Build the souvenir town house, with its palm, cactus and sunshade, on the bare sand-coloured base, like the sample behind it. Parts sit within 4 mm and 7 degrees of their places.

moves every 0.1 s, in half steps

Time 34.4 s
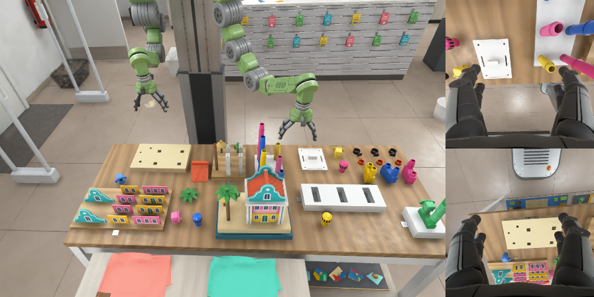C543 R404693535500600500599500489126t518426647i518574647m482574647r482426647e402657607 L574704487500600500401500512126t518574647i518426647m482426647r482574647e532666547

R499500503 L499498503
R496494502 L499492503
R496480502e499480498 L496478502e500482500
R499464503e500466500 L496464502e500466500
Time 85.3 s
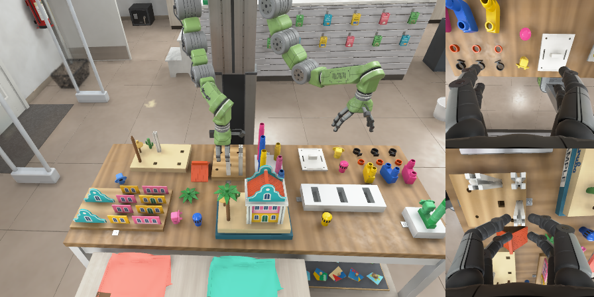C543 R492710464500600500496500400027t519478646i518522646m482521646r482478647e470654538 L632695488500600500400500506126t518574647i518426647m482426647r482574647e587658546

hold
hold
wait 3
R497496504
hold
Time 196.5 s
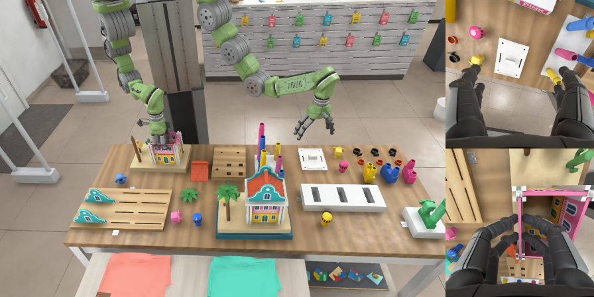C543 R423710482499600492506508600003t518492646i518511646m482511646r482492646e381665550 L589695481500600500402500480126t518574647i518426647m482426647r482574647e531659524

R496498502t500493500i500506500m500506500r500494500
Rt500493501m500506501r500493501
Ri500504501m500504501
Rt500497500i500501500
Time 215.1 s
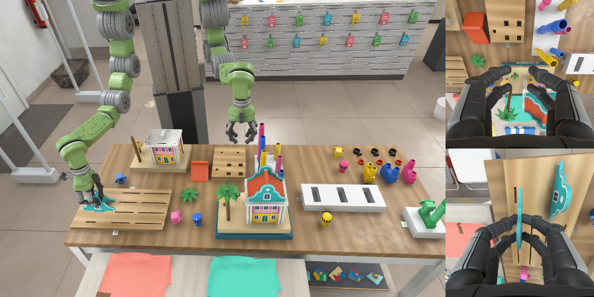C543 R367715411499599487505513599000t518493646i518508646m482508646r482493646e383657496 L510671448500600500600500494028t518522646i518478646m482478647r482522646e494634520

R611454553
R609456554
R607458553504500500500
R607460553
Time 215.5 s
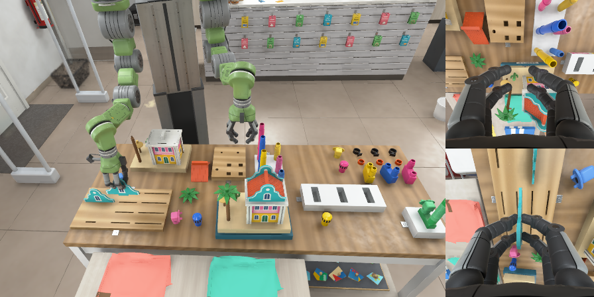C543 R394704424498599488506512599000t519493646i518508646m482508646r482493646e391659506 L510671448500600500600500494028t518522646i518478646m482478647r482522646e495634520

R608458552504500498500
R608456552504500498500
R606456552
R598460546
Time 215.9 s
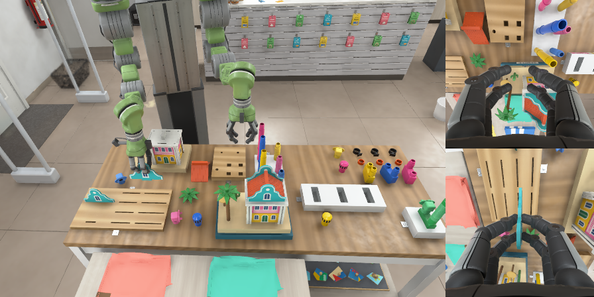C543 R417694435498599489506511599000t518493646i518508646m482508646r482493646e397656512 L510671448500600500600500494028t518522646i518478646m482478647r482522646e495634520

R571474534504500498500
R538486520
R515494510
R502498504
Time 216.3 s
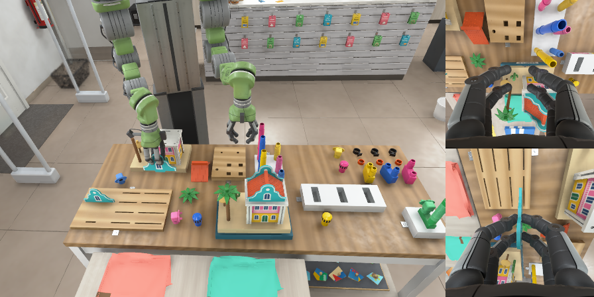C543 R428691439499600491506509599000t518493646i518508646m482508646r482493646e400655512 L510671448500600499600500494028t518522646i518478646m482478647r482522646e495634520

Re501488497
hold
R499498503
hold
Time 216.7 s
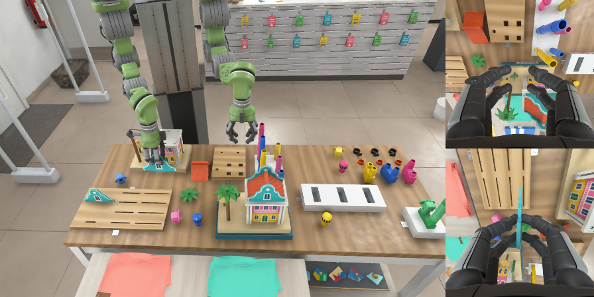C543 R428691439499600491506509599000t518493646i518508646m482508646r482493646e400654512 L510671448500600499600500494028t518522646i518478646m482478647r482522646e495634520

B492498500
B478493500
B464489499
B454486499
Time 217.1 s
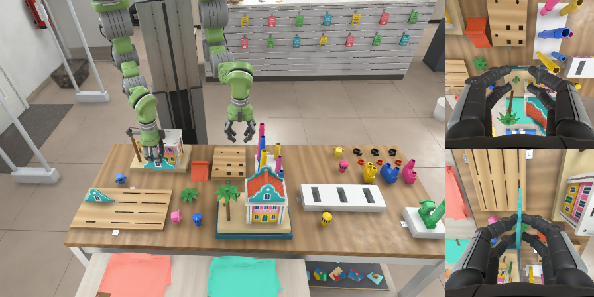C543 R426691443499600492506508599000t518493646i518508646m482508646r482493646e396654521 L509673451499600500600501494028t518522646i518478646m482478647r482522646e490634528

B448484499
B449484499
B456487499
B468490499
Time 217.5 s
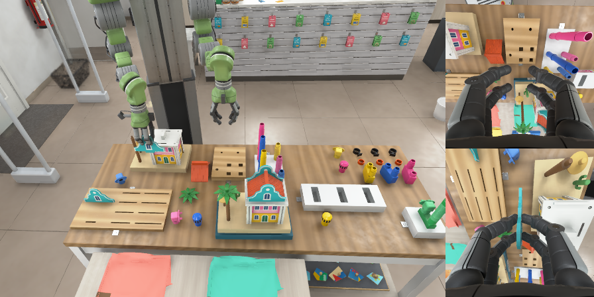C543 R411690469500599490506510599000t518493646i518508646m482508646r482493646e385654540 L493670478500600499600500493028t518522646i518478646m482478647r482522646e479634547

B483495499
hold
hold
hold
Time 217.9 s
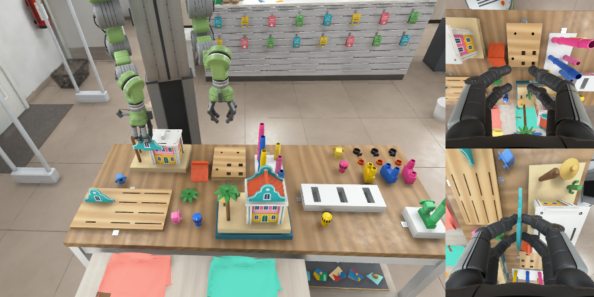C543 R409690471499600491506509599000t519493646i518508646m482508646r482493646e383654544 L492671479500600499600500493028t518522646i518478646m482478647r482522646e477634550

hold
hold
hold
hold
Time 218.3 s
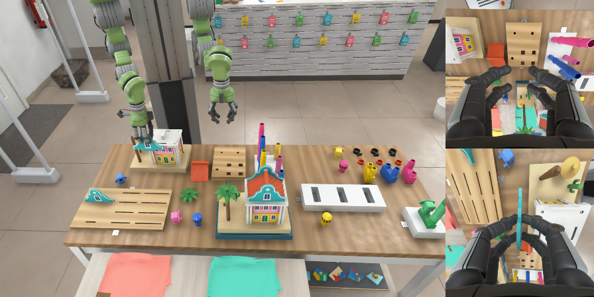C543 R410690471499600491506509599000t518493646i518508646m482508646r482493646e382654544 L492671479500600499600500493028t518522646i518478646m482478647r482522646e477634551

hold
hold
hold
R525484521
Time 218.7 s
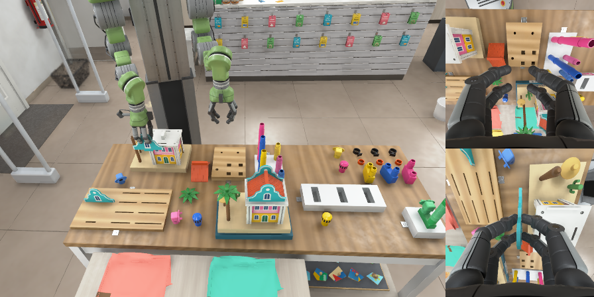C543 R410691471499600491506509599000t519493646i518508646m482508646r482493646e383654544 L492671479500600500600500493028t518522646i518478646m482478647r482522646e477634551

R549470544500500500500
R558474555
R554490553e511486517 Le501502497
R532506530503502501500
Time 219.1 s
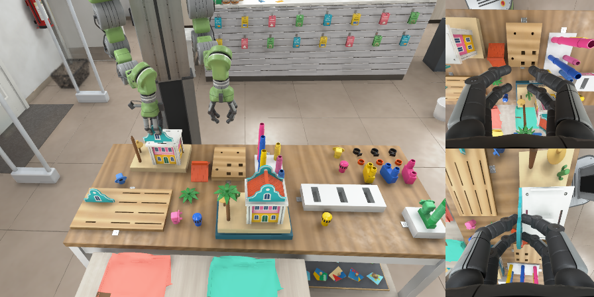C543 R422686481499600491506509599000t518493646i518508646m482508646r482493646e385651548 L492671479500600499600500493028t518522646i518478646m482478647r482522646e477634551

R511514508
R499512498
hold
Rm500476487r500522488
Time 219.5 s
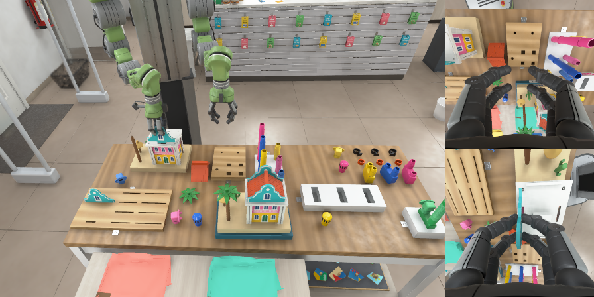C543 R423689481498600492507508599000t518493646i518508646m482508646r482493646e385652548 L493671479500600500600500493028t518522646i518478646m482478647r482522646e477634551

hold
hold
hold
R496498502
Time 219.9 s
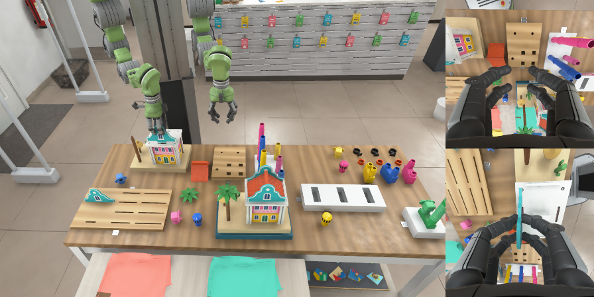C543 R423688482499600492507508599000t519493646i518508646m482508646r482493646e385652548 L492671479500600499600500493028t518522646i518478646m482478647r482522646e477634551

hold
hold
hold
hold
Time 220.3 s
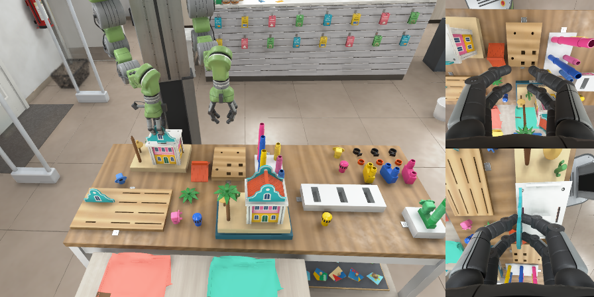C543 R423688481499600492507508599000t519493646i518508646m482508646r482493646e385652549 L492671479500600500600500493028t518522646i518478646m482478647r482522646e477634551

R498500505
R497500506
R496500505500498500500
R497502504
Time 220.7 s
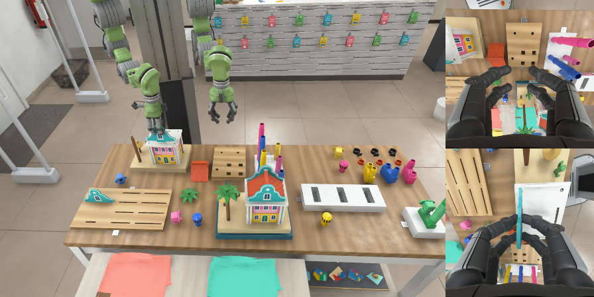C543 R422689482499600492507508599000t518493646i518508646m482508646r482493646e385652549 L493671479500600499600500493028t518522646i518478646m482478647r482522646e477634551

R497506504
R497512504
R499514503
R499514503
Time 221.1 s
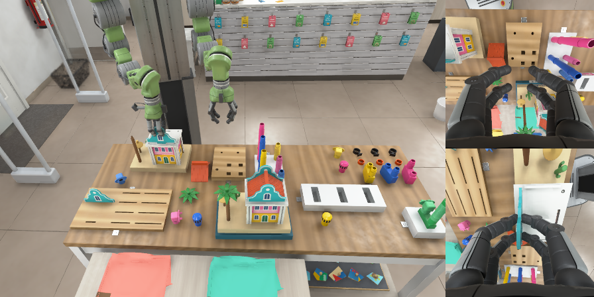C543 R422691482498600492506508599000t518493646i518508646m482508646r482493646e384653550 L492671479500600499600500493028t518522646i518478646m482478647r482522646e477634551

R499508503
hold
hold
Rt500511494i500482491m500481491r500516492
Rt500504498i500494497m500493497r500506497
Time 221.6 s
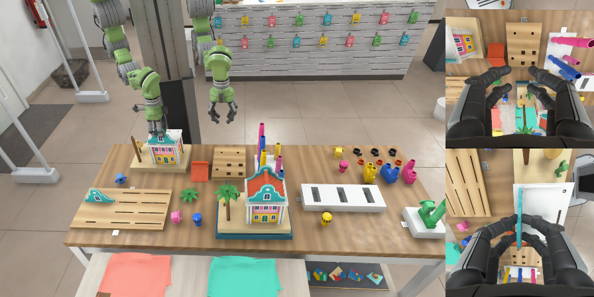C543 R422692482499600492506508599000t519493646i518508646m482508646r482493646e384654550 L492671479500600499600500493028t518522646i518478646m482478647r482522646e477634551

R498496501t500499500i500501500m500501500r500499500
R498494501t500499500r500499500
Rt500498500i500502500m500502500r500499500
Rt500498500i500502500m500502500r500498500
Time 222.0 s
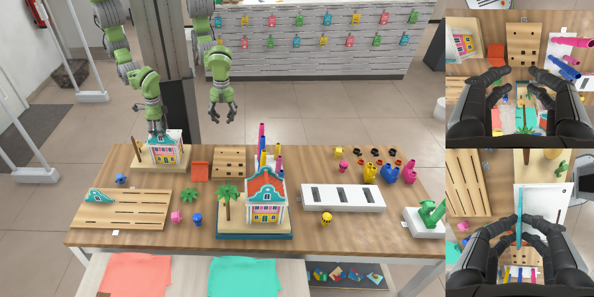C543 R422692482499600492506508599003t518491646i518510646m482510647r482491647e384654550 L492671479500600499600500493028t518522646i518478646m482478647r482522646e477634551

R499500503t500494500i500506500m500506500r500494500
Rr500494500
Rt500495500r500495500
hold
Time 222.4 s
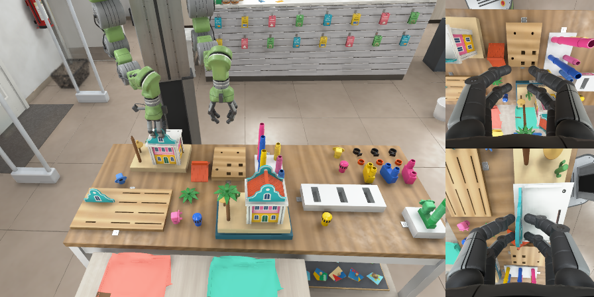C543 R422692482499600492506508599014t518485646i518515646m482515647r482486647e384654550 L492671479500600499600500493028t518522646i518478646m482478647r482522646e477634551

Rm500501500
R499492503
R499482503
R499470503
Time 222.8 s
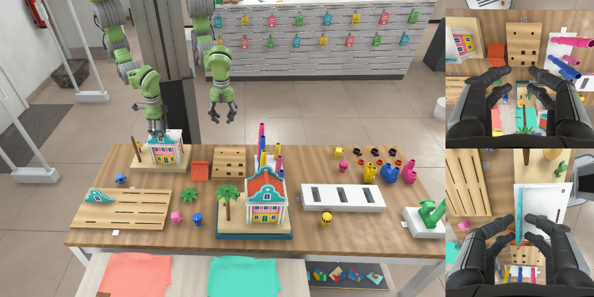C543 R422691482499600492506508599017t518484646i518516646m482516647r482484647e384653550 L492671479500600499600500493028t518522646i518478646m482478647r482522646e477634551

R499458503
R498444501
R495436498
R466456475
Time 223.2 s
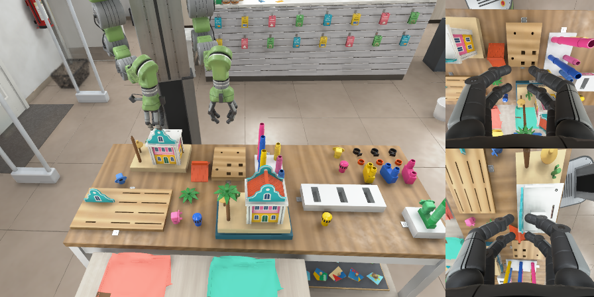C543 R422679482499600492506508599017t518484646i518516646m482516647r482484647e385646548 L493671479500600499600500493028t518522646i518478646m482478647r482522646e477634551

R433486448
R414508431
R409520425498500501500
R409528425496500500500
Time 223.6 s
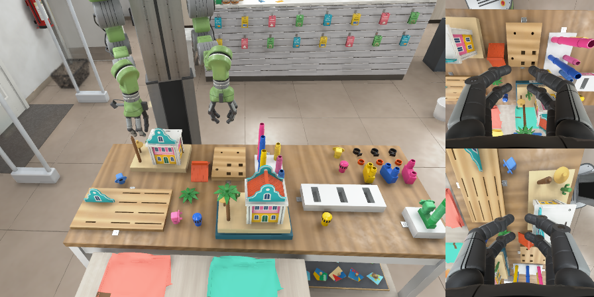C543 R405679468499600492506508600017t518484646i518516646m482516647r482484647e382644541 L493671479500600499600500493028t518522646i518478646m482478647r482522646e477634551

R411536430
R414548435496500500500
R419558440
R422562440496500500500e475514466
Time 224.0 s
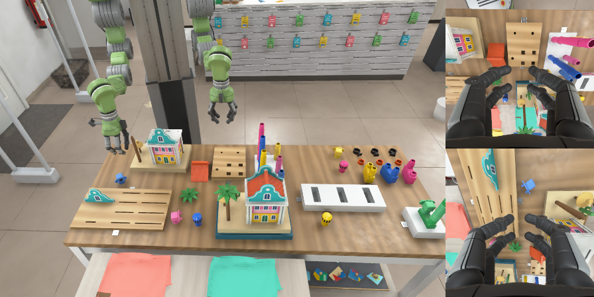C543 R388688455499600491506509599017t518484646i518516646m482516647r482484647e377649532 L492671479500600499600500493028t518522646i518478646m482478647r482522646e477634551

R422564440 L499498503
R422564440496500500500
R421562439
R424560441496500500500
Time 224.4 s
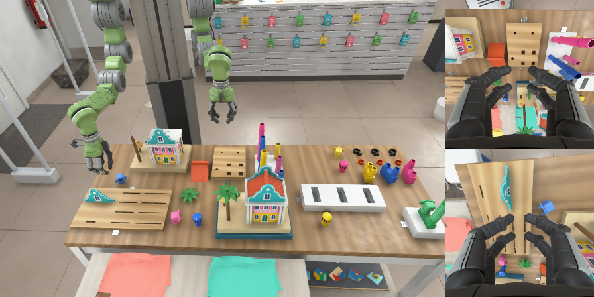C543 R371702441500600490506510599017t518484646i518516646m482516647r482484647e371649522 L492671479500600499600500493028t518522646i518478646m482478647r482522646e477634551

R432558446494500501500
R452544462
R476524481496500500500
R494510497
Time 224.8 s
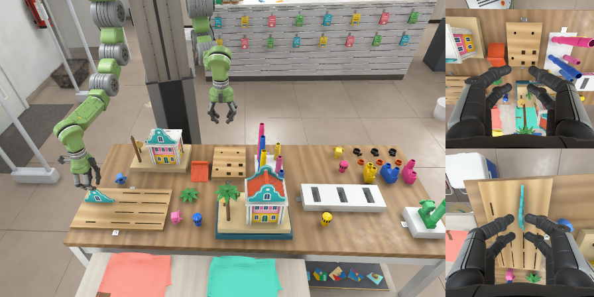C543 R358714430500599488506512599017t518484646i518516646m482516647r482484647e366648515 L492671479500600499600500493028t518522646i518478646m482478647r482522646e477634551

hold
R502498504
hold
hold
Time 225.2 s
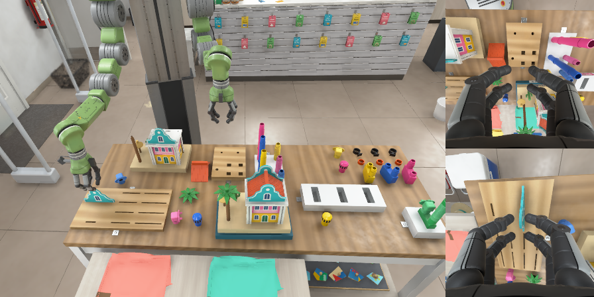C543 R357714430500599488506512599017t518484646i518516646m482516647r482484647e366649515 L492671479500600499600500493028t518522646i518478646m482478647r482522646e477634551

hold
hold
R503498501
hold
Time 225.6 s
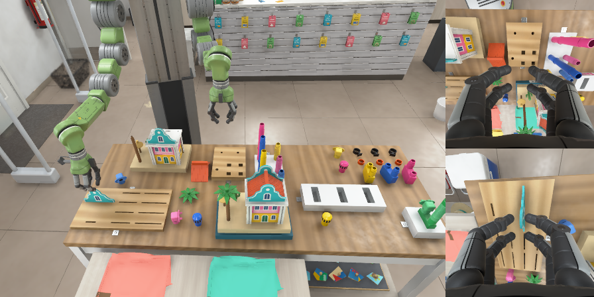C543 R358714430500599488506512599017t518484646i518516646m482516647r482484647e366649515 L492671479500600500600500493028t518522646i518478646m482478647r482522646e477634551

hold
R500500504
hold
R499510503
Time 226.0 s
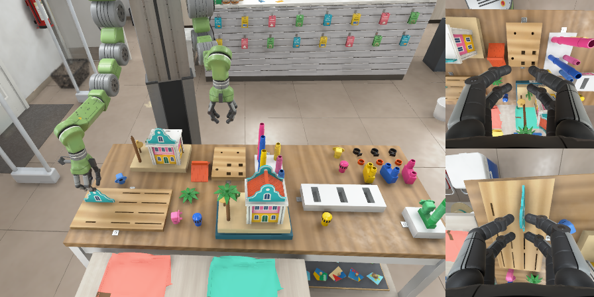C543 R358714430500599487506513599017t518484646i518516646m482516647r482484647e366649515 L492671479500600499600500493028t518522646i518478646m482478647r482522646e477634551

R499532503
R497550504
R497556504
R501546502
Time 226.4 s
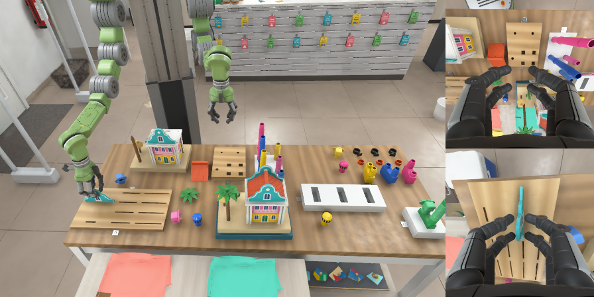C543 R357724430500599488506512599017t518484646i518516646m482516647r482484647e366650514 L492671479500600499600500493028t518522646i518478646m482478647r482522646e477634551

R501522502
hold
hold
hold
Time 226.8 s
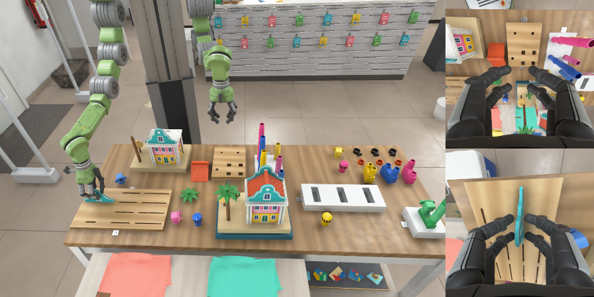C543 R357727430500599488506512599017t518484646i518516646m482516647r482484647e366651514 L492671479500600499600500493028t518522646i518478646m482478647r482522646e477634551

hold
R500498504
hold
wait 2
Rt500504500i500496500m500495500r500505500
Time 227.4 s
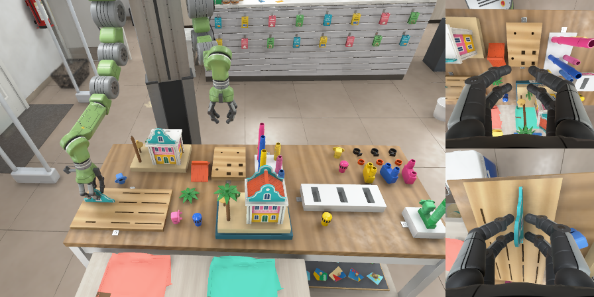C543 R357727430500599488506512599017t518484646i518516646m482516647r482484647e366651514 L492671479500600500600500493028t518522646i518478646m482478647r482522646e477634551

R501500502
R501502502i500496500m500495500r500505500
Rt500504501i500496501m500495500r500505500
Ri500496500m500495500r500505500
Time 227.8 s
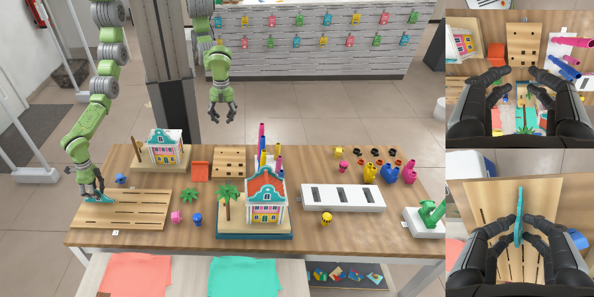C543 R357728430500599488506512599009t518488646i518513646m482512647r482489647e366651514 L492671479500600499600500493028t518522646i518478646m482478647r482522646e477634551

Rt500504500i500495500m500495500r500505500
Rt500506500i500494500m500499500r500501500
Rt500501499
R500498504t500506497i500491496m500489495r500511495
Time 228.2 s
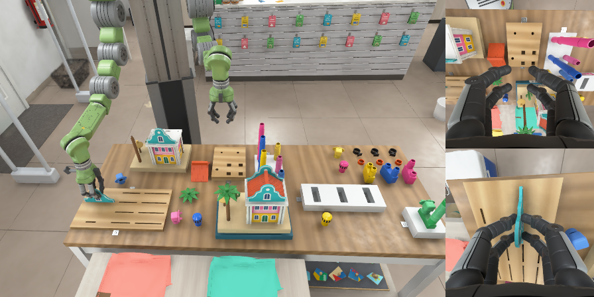C543 R357727430500599487506513599002t519491648i518509648m482510648r482491647e366651514 L492671479500600499600500493028t518522646i518478646m482478647r482522646e477634551

R500492504t500512493i500483490m500480490r500520490
R501480502t500518490i500476485m500474485r500527485
R500468500t500517491i500477487m500475486r500525486
R495460507500504500500i500478488
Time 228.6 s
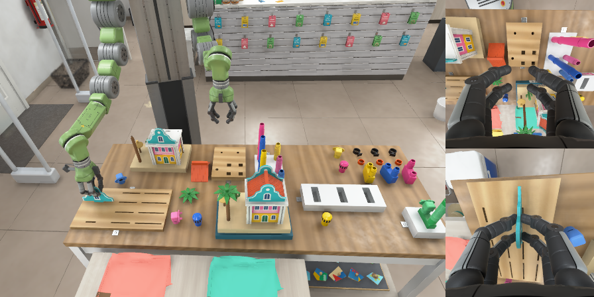C543 R357724430500599487506513599000t518492646i518507646m482508646r482493646e366651515 L492671479500600500600500493028t518522646i518478646m482478647r482522646e477634551

R466458534503530496500t500516492
R435458561505558493500
R414462577505576493500
R408466582505582493500
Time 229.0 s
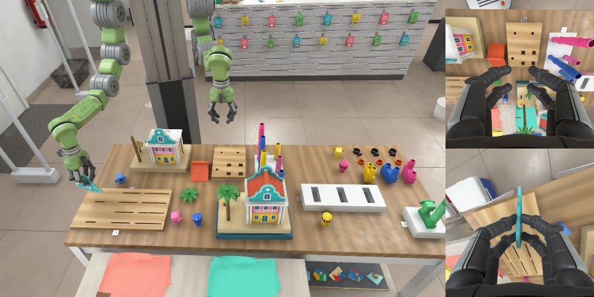C543 R348716439500599489535510593000t518492646i518507646m482508646r482493646e362654523 L492671479500600500600500493028t518522646i518478646m482478647r482522646e477634551

R409468584507584492500
R411468583507582492500
R413470579506582494500
R421472573507580496500
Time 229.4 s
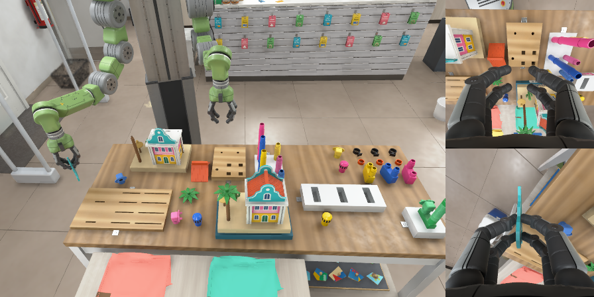C543 R326708459500600493587503548000t518492646i518507646m482508646r482493646e356656534 L492671479500600499600500493028t518522646i518478646m482478647r482522646e477634551

R445480553505558497500
R469488531504532498500
R485494515503514501500
hold
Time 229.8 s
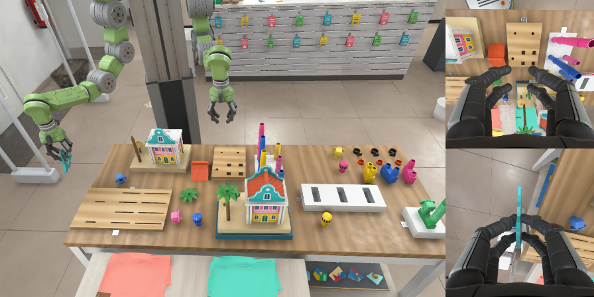C543 R317706466500600495598501521000t518492646i518507646m482508646r482493646e354656536 L492671479500600499600500493028t518522646i518478646m482478647r482522646e477634551

hold
hold
hold
B501503500
